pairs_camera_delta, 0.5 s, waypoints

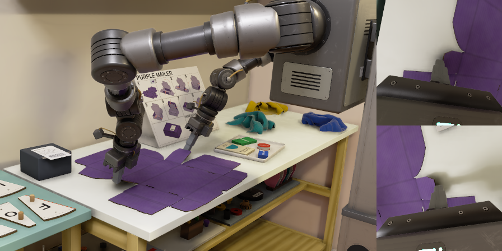R -3 83 1823, -46 85 24, 51 3 86, 0. L -212 158 1493, -25 77 58, 53 -40 75, 0. Camera 1390, 6 -96 -26

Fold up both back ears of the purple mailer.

R: position x=-28 y=-8 z=-54 rotation rx=-17.9 ry=-4.5 rz=-7.1 grip=+1 | L: position x=+31 y=-30 z=+44 rotation rx=+2.4 ry=+9.8 rz=-17.0
